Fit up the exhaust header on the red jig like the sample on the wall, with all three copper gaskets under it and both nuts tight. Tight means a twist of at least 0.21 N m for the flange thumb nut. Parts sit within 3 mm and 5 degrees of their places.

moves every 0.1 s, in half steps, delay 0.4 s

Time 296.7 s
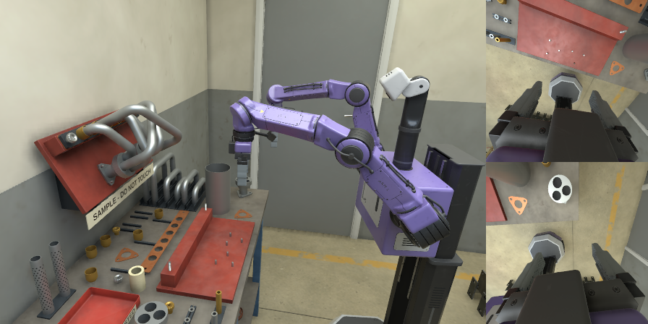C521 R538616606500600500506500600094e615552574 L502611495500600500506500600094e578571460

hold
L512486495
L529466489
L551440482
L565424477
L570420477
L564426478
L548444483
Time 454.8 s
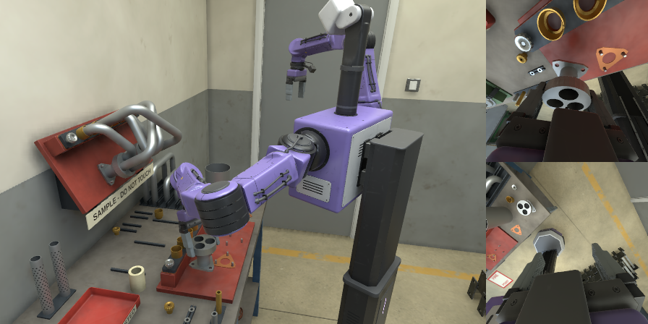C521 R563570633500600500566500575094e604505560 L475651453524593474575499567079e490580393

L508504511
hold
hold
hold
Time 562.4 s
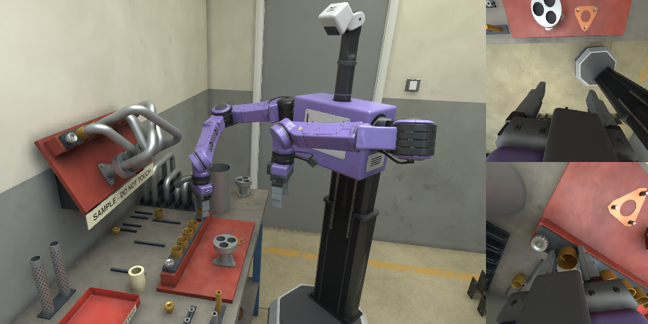C521 R463664528499600500556500417043e480585607 L532624480500600500538500592081e599556431

R474438511511528513500
R460458514513536518515e497480489
R449484518513540521500
R444502519514542524500
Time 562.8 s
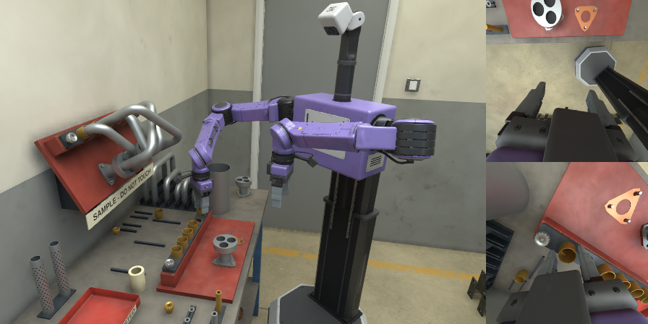C521 R463659528499600500555501416043e479583608 L532624480500600500538500592081e599556431

R444514519513542526500
R446520518512542527500
R445522520511542529500
R448524519509540530500
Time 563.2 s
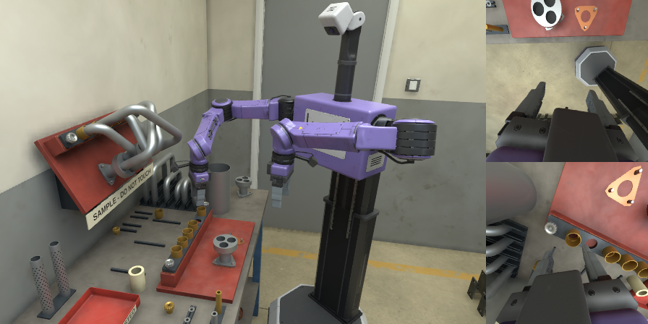C521 R458651530491599507539510409058e479579606 L533624480500600500538500592081e599556431

R448526519508540532500e498510474
R448526519508540532500e499514472
R450526520507540533500
R451526519504538534500
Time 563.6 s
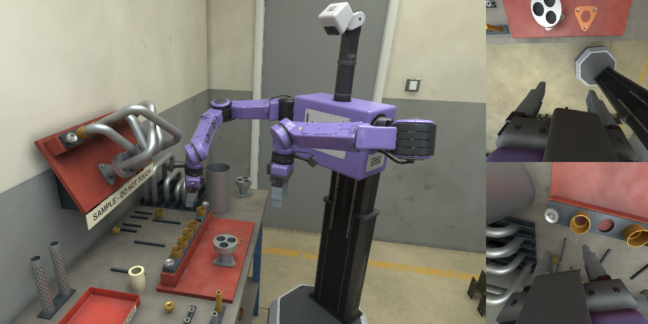C521 R449653533480596518515521403058e478578602 L532624480500600500538500592081e599556431

R453526520503536536500
R453526520503536536500
R452526521502536538500
R453526520499534538500
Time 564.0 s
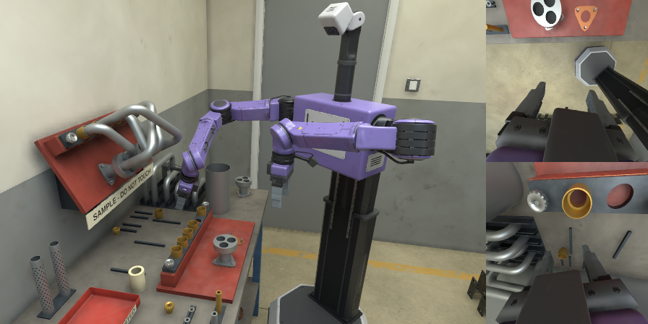C521 R441657536469591527490525404058e478580598 L532623480500600500538500592081e599556431

R453526522499532538500
R455526523498532540500e506526473
R459528525498532540500
R459528528496530541500
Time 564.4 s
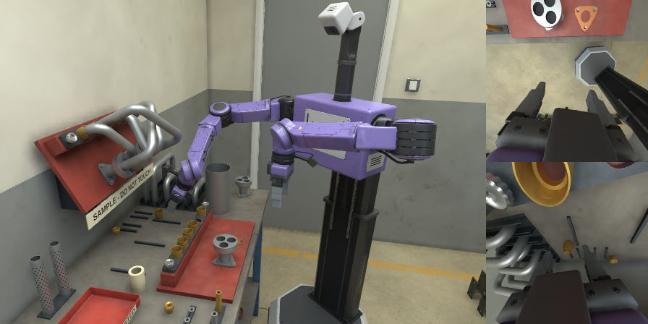C521 R434662539459584536466523409058e478582593 L532624480500600500538500592081e599556431

R459532530496524537500
R460532531497520530500
R472526521498512520500
hold
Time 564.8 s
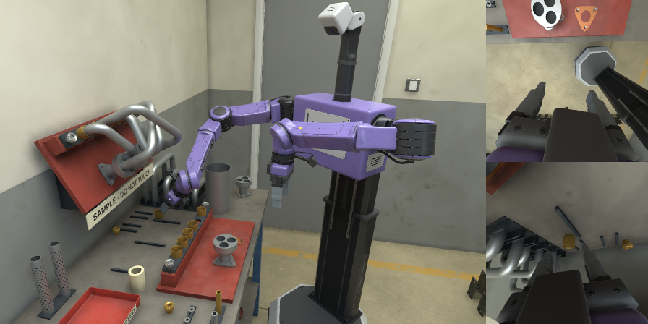C521 R426666543450574544446513417058e479585588 L532624480500600500538500592081e599556431

R495506504
R499502502499500502500
hold
hold
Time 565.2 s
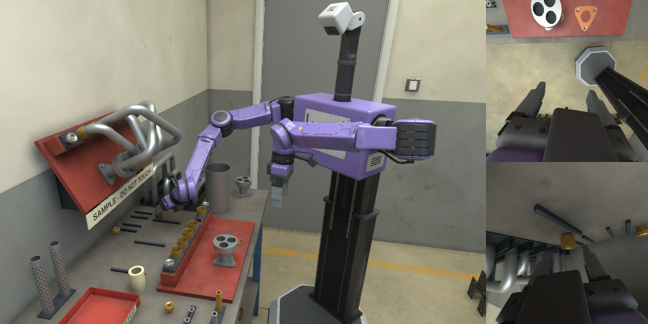C521 R420671548443565550435502424058e480589584 L532624480500600500538500592081e599556431

hold
R486512508
R472524517
R464534524
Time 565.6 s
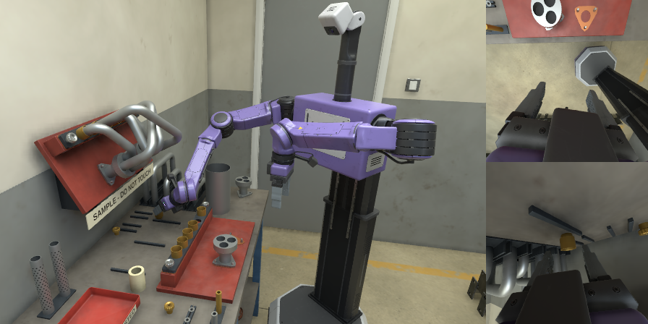C521 R420672548442565550434500424058e480590584 L532624480500600500538500592081e599556431

R462536527
R474528522
Re502516501
hold
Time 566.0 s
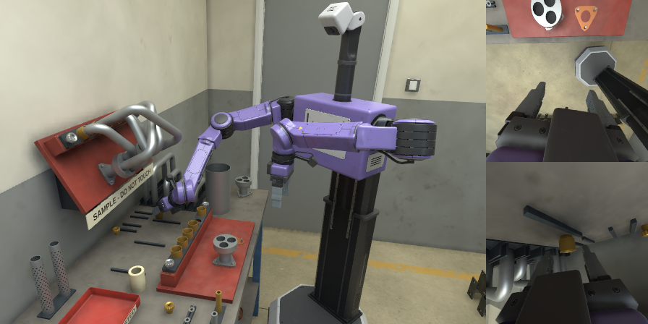C521 R417674549442564550434500425058e480591584 L533624480500600500538500592081e599556431

hold
hold
R500500500500500500460
R500500500500500500460
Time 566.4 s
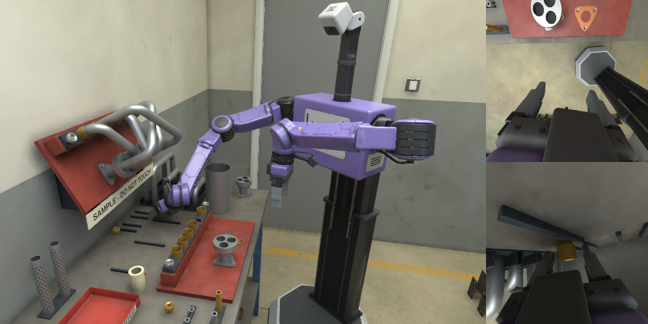C521 R413678552442564550434500425058e481593583 L532624480500600500538500592081e599556431

R500500500500500500460
R500498500500500500490
R500498500500500500490
R500498500500500500490
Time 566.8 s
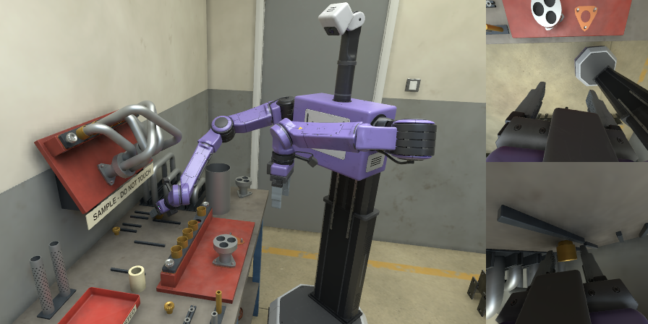C521 R413678553442564550434500424050e481594583 L532624480500600500538500592081e599556431

hold
R500500500
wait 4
R500488500
R503476499
R509464491500498500500
R524456481500494500500
R544446462499486497500e489466524
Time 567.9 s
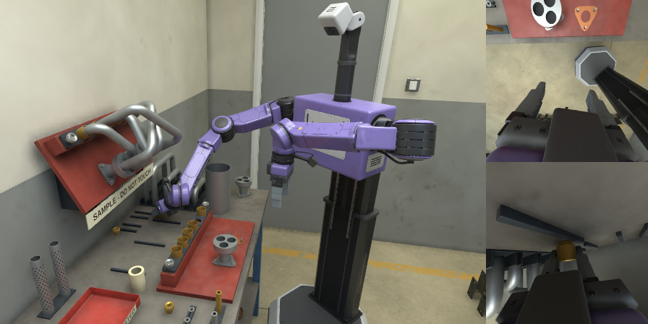C521 R413678553442565550434500424034e481594583 L532624480500600500538500592081e599556431

R563438443500478496500e490462526
R577432431498470495500e490460526
R584432423498466495500e492460518
R589434421499464497500e494464511
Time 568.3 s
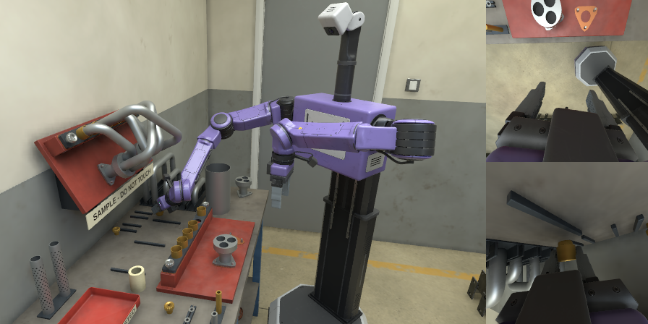C521 R415673551441565549436500423034e480591585 L532624480500600500538500592081e599556431

R590440420498464499500e496470503
R595454420499464502500e499480490
R598468417501464503500e501488473
R601482416503464504500e503496461
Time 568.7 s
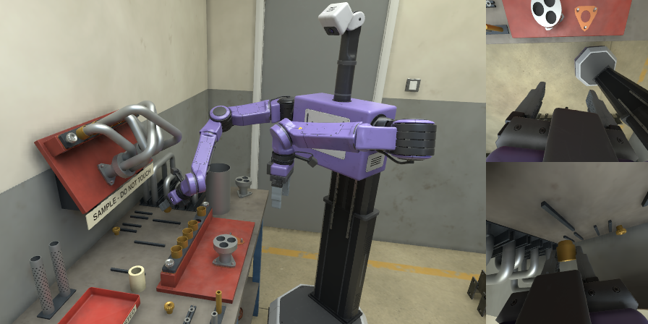C521 R426663540436567539449501414034e479585589 L532624480500600500538500592081e599556431

R599494420502466505500
R582504434500474504500
R564510451501482503500
R539510471
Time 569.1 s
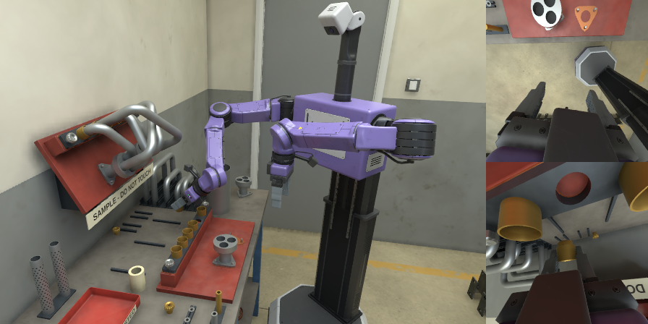C521 R441656528430566525466500406034e478581589 L532624480500600500538500592081e599556431

R519508486500496500500
R507504495
hold
hold
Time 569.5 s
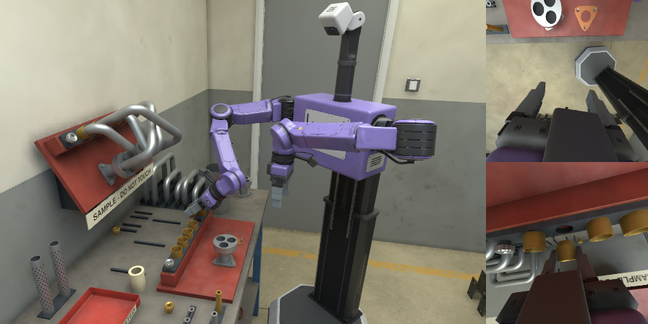C521 R453656518425565516479500402034e479581582 L533624480500600500538500592081e599556431

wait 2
R503500499
R505502498
R510504499
R513504498
R513504498
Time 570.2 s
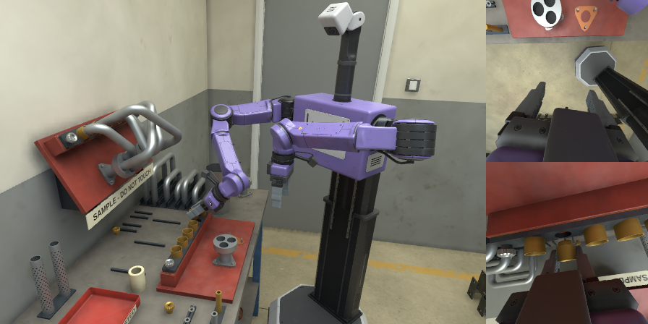C521 R455657516425565515481500402034e480581580 L532624480500600500538500592081e599556431

R513504498
R511506497
R510508499e502510496
R507510499e502510496
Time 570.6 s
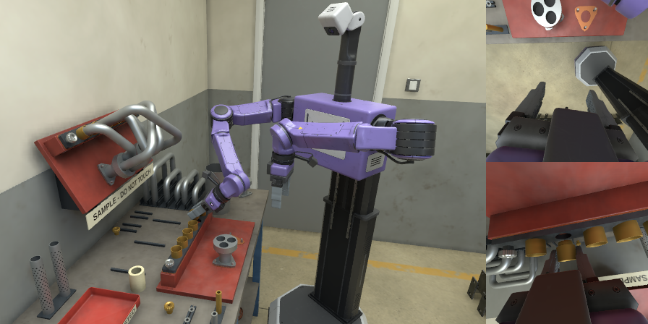C521 R456657516425565515481500402034e480582579 L532624480500600500538500592081e599556431

R504512500e502510496
R503512499e502510496
R500512500
R500512500
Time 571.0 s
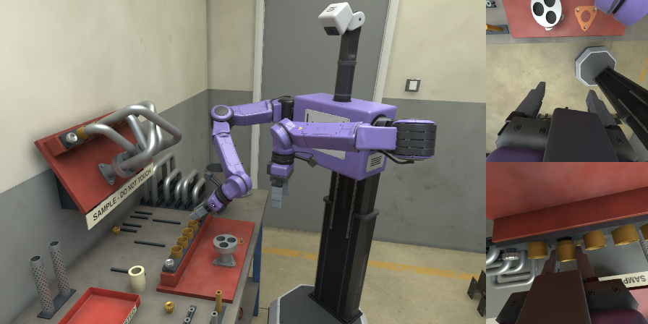C521 R458658515425565515481500402034e480582578 L532624480500600500538500592081e599556431

R500514500
hold
hold
R502506501
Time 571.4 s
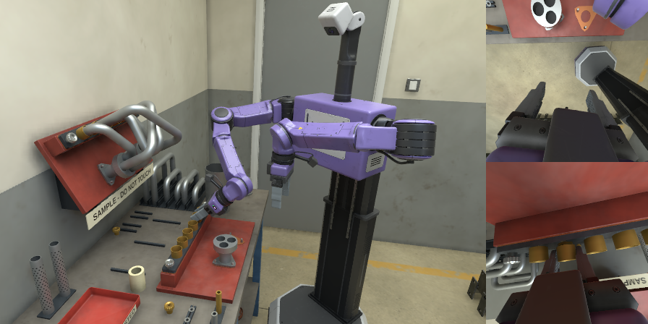C521 R458660515425564515481500402034e480584578 L532624480500600500538500592081e599556431

hold
R500500500
hold
hold
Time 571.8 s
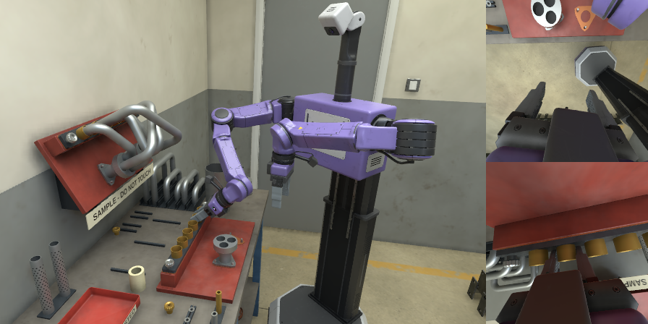C521 R458662515425564515481500402034e480584577 L533623480500600500538500592081e599556431

hold
hold
hold
R500500500500500500515
R500500500500500500508
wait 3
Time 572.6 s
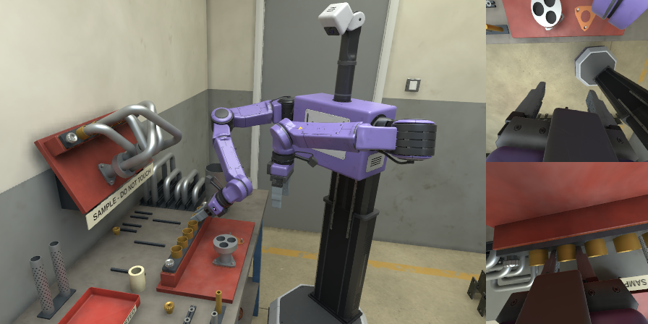C521 R458662515425565515481500402035e480584577 L533624480500600500538500592081e599556431

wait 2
R502474501
R504446502
R503414506499500497500e489454533
R505394516498498492500e486442550
R504384539493498480500e486440591
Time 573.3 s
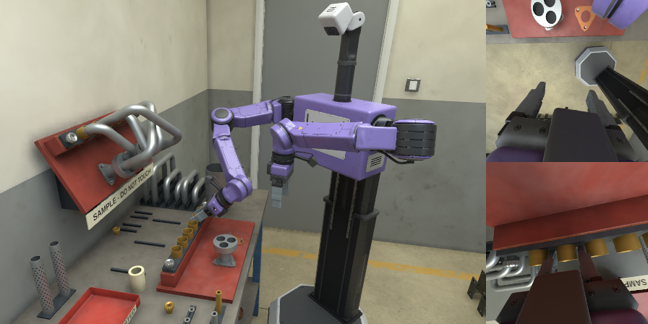C521 R458662515425565515481500402042e480584577 L532624480500600500538500592081e599556431

R503384561490496469540e490440625
R503394586485494462540e501452667
R504408605480492457534e520466687
R507424620479490454500e541488699
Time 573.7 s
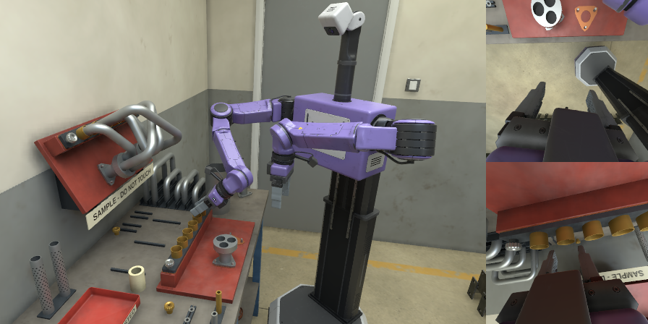C521 R459651516426566514481500402042e479578581 L532624480500600500538500592081e599556431

R510436627478490453500e564504702
R513450633478490453500
R517460639479492456500
R524472643481492455500
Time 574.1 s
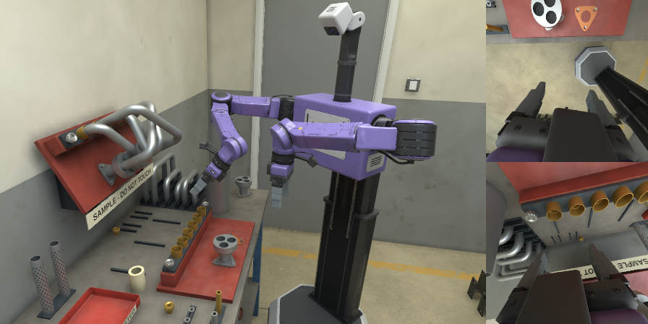C521 R459634527439579507484496401087e479570604 L532624480500600500538500592081e599556431

R529482646483492456500
R538490647488492455500
R545498646490494456500
R555504645496494454500
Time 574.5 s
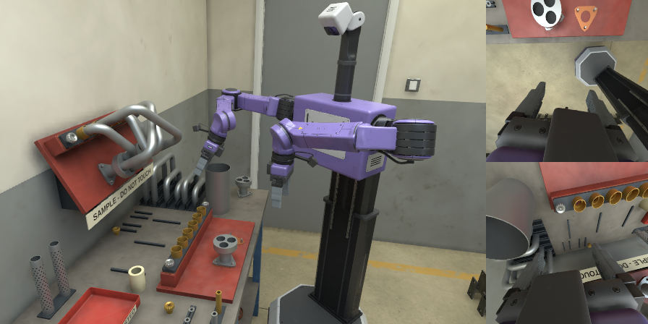C521 R461626548460591494487488402094e490571635 L532624480500600500538500592081e599556431

R562510644499494456500
R572516638505494457500
R581528634508492456500
R589546620511492456500
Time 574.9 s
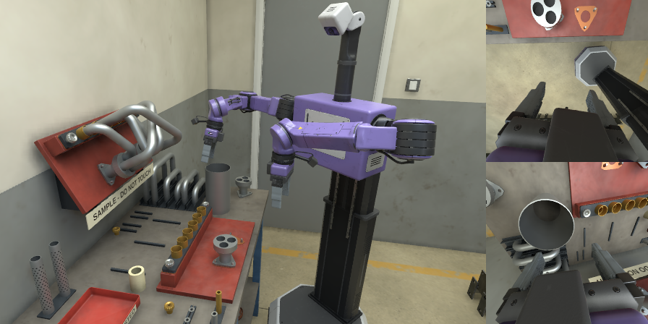C521 R465623568479597486488483402094e510577655 L532624480500600500538500592081e599556431

R593568604513492457500
R593590581513494459500
R589608563513494464500
R580620542513496473500
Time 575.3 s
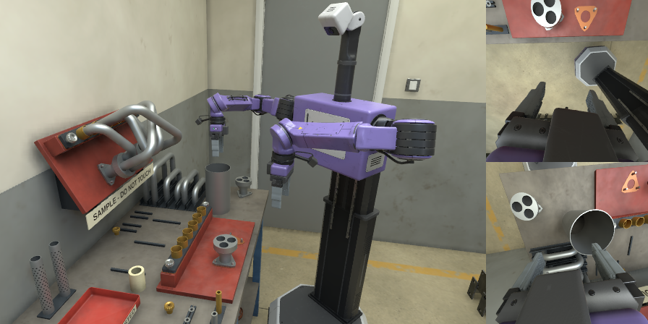C521 R477625592505599485488486402094e528582663 L532624480500600500538500592081e599556431

R570624527
R556610515507498492500
R542588507
R526554503
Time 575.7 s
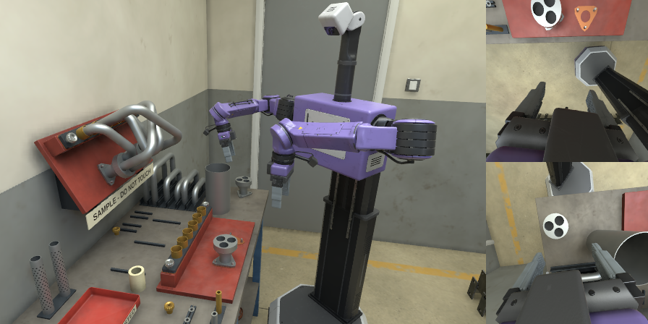C521 R489636605524597491489493401094e539582666 L533623480500600500538500592081e599556431

R513528501502500501500
hold
hold
hold
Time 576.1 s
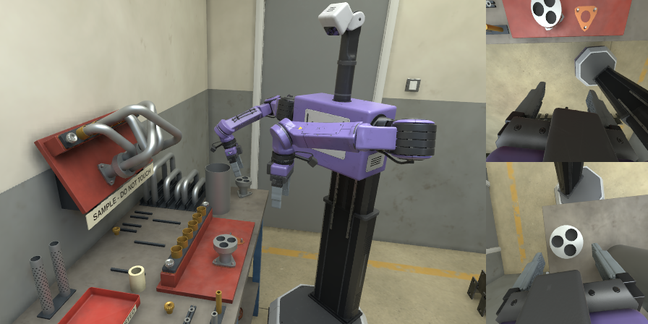C521 R501656609534594496490499400094e543584666 L532624480500600500538500592081e599556431

hold
hold
R505514498
R510528499
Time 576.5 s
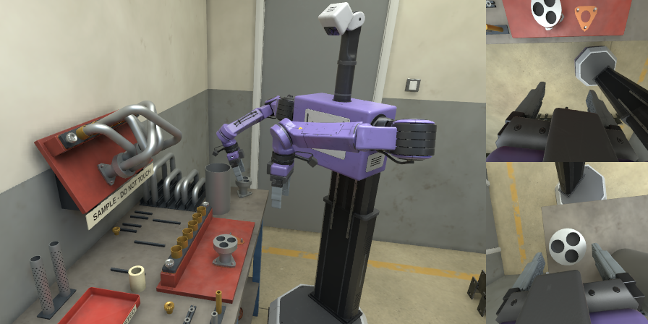C521 R502659609534594497490500400094e543585666 L532624480500600500538500592081e599556431

R514540496
R515544497
R515544497
R515542497
R513530498
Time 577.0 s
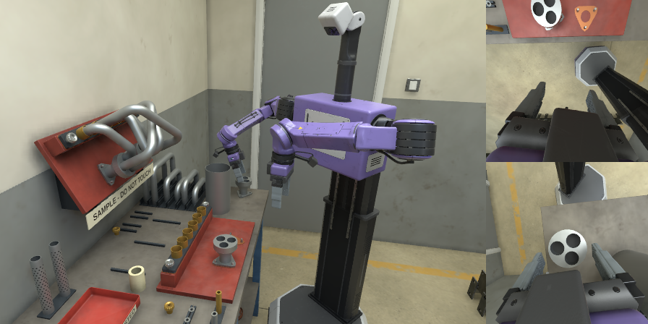C521 R503662609534594497490500400094e543585666 L532624480500600500538500592081e599556431

hold
hold
hold
hold
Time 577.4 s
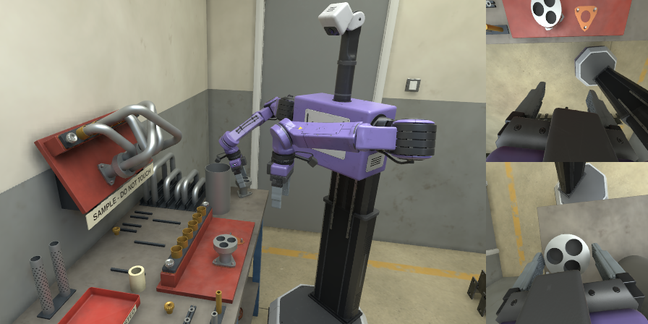C521 R505669609534594497491500400094e543587665 L532624480500600500538500592081e599556431

R500500500498500499460
R500500500500500500460
R500500500500500500460
R500500500500500500490
R500500500500500500490
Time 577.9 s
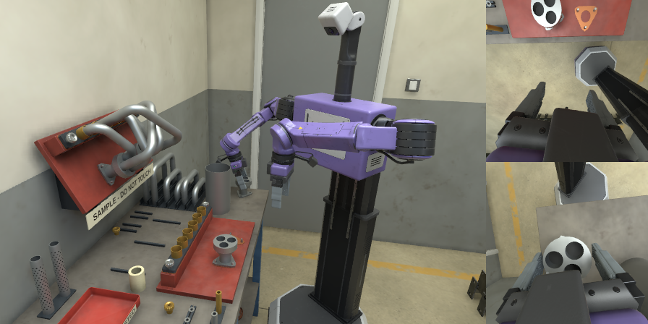C521 R506670609534594497490500400094e543587665 L532624480500600500538500592081e599556431

R500500500500500500490
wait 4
R500486500
R498472499
R492448493
R485426485501500498500
R476400473501500494500e465480497
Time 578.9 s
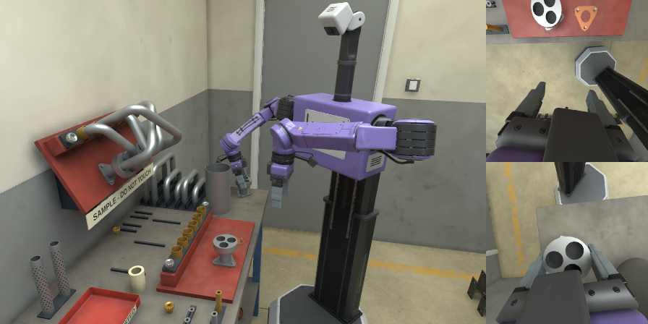C521 R506670609534594497491500400080e543587665 L532624480500600500538500592081e599556431

R471382461503500490500
R472374448506504485500
R478372436507508483500
R492378420507512479500
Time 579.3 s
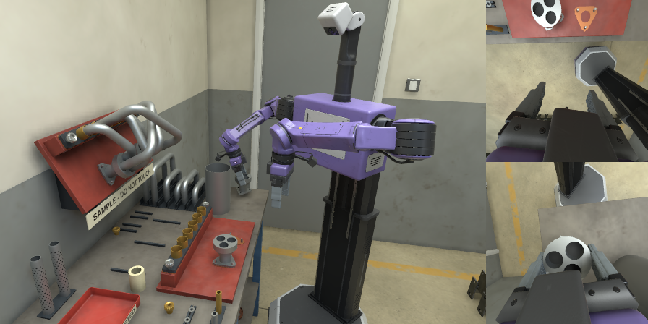C521 R505664608534594496490500400080e543585666 L532624481500600500538500592081e599556431

R507386405507512479500
R521408388509514480500
R530430375508514482500
R531462364508516486500
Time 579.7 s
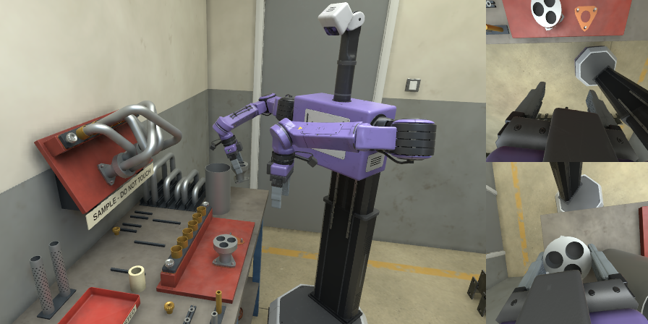C521 R501645601540592498488503401080e534581665 L532624480500600500538500592081e599556431

R528486358506516489500
R518510355505516496500
R509528354502518501500
R500542356500518509500
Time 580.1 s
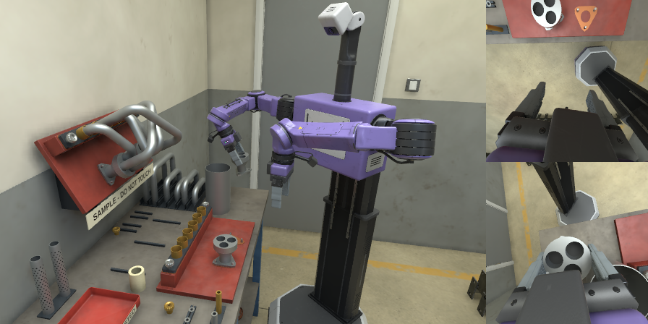C521 R502630586549587499482509402080e517576659 L532624481500600500538500592081e599556431

R491554358497520514500
R485560362496520520500
R480564363495520522500e440514394
R477568364493518521500e448522391
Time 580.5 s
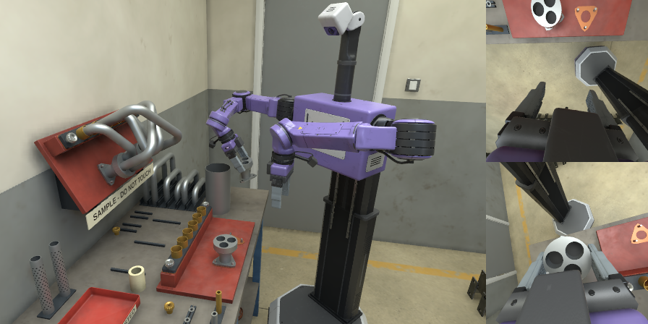C521 R505630563552585498474513404080e499575645 L532624480500600500538500592081e599556431

R475570367493514521500
R474574369492510518500
R473576375493506517500
R478572392495504513500
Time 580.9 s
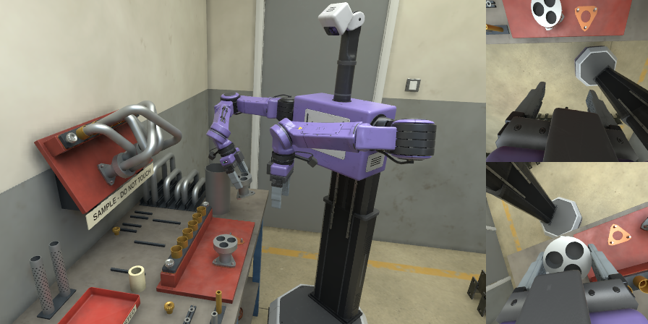C521 R504638544546589493465511407080e486576629 L532624480500600500538500592081e599556431

R481562414
R489542446497502505500
hold
hold
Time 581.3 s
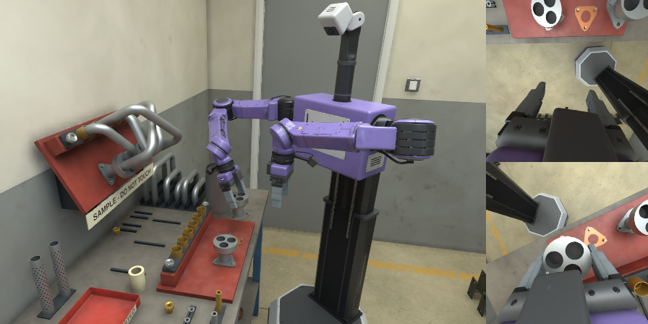C521 R499651522535593487458503409080e480580610 L532624480500600500538500592081e599556431

R496500498
hold
hold
hold
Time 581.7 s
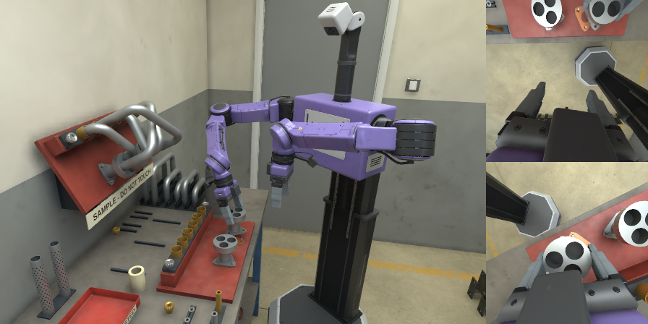C521 R497659511531594486457501410080e478583599 L532624480500600500538500592081e599556431

hold
hold
R501498498
R499498493e501508498
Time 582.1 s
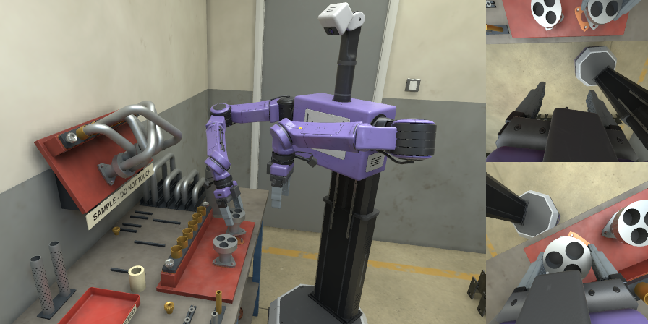C521 R497659510531594485456500410080e478584599 L532624480500600500538500592081e599556431

R499500490
R498500487
R498502487
R498500487499500502500
R498500487
R499500486
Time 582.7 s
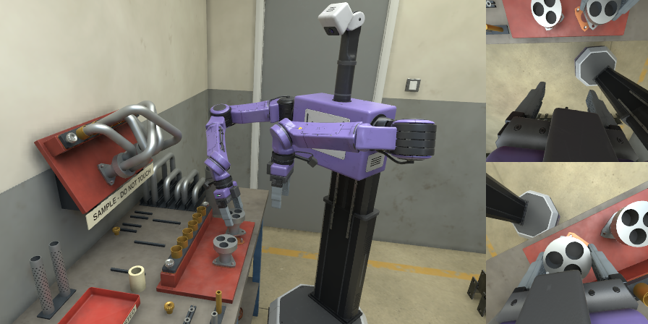C521 R497659509531594485456500410080e479584598 L532624480500600500538500592081e599556431

R499500486
R499502486
R498502487
R499504490
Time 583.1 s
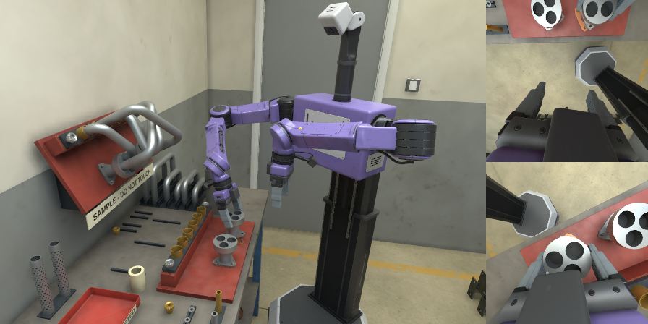C521 R496660507530594485456500410080e479585596 L532624480500600500538500592081e599556431

R499506493
R500508496
R501510498
R500512500
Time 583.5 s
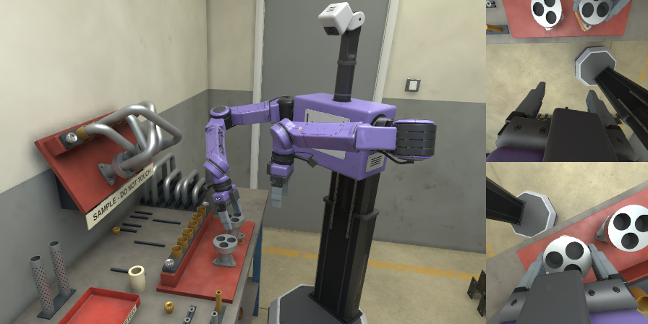C521 R496661505530594485456500410080e479585594 L532624480500600500538500592081e599556431

R500512500
R500512500
R500512500
R500512500
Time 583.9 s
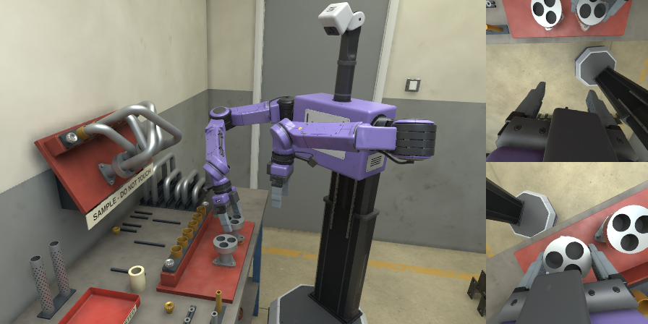C521 R496662504530594485456500410080e479586593 L532624480500600500538500592081e599556431

R500510500
hold
hold
hold
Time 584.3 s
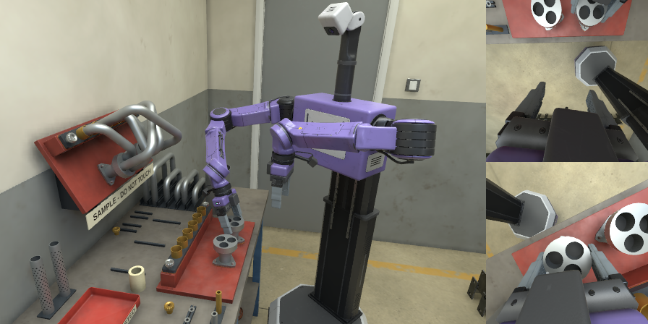C521 R496665504530594485456500410080e479587592 L532624480500600500538500592081e599556431

R500498500
hold
hold
hold
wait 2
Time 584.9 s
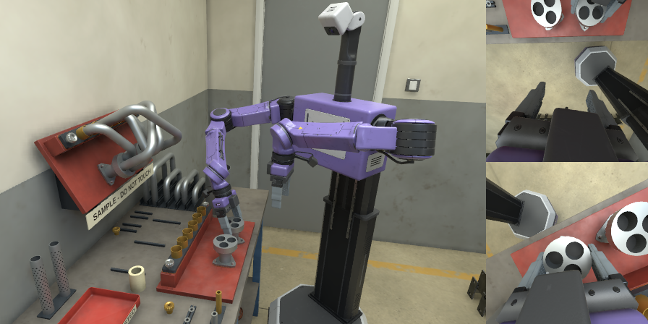C521 R496666504530594485456500410080e479587592 L532624480500600500538500592081e599556431

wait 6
R500500500500500500514
R500500500500500500508
hold
hold
hold
hold
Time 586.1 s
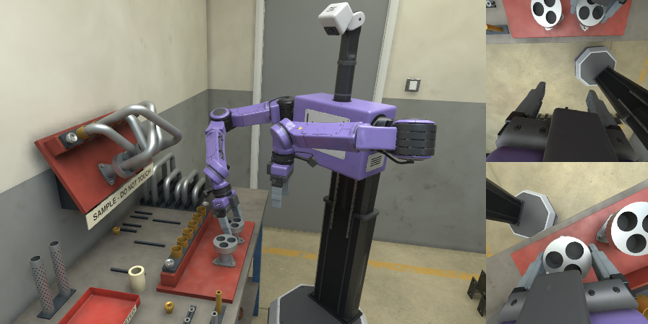C521 R496665504530594485456500410094e479587592 L532624480500600500538500592081e599556431

R500476500
R499450502
R497424505500502500500
R494410515502504501500e494456527
R482402536505514503500e496452544
R472402560510524503500e500448566
